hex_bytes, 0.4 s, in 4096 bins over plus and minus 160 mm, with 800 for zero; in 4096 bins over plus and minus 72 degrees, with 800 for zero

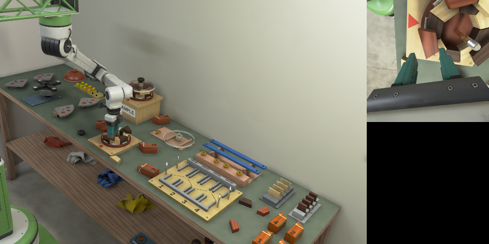R -265 1024 1703, 0 100 0, 36 0 93, 44. Base. Camera 1126, 5 48 88, 100 -10 0

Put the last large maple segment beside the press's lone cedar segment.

57C4DE84F7FE7FE9B2886800800800
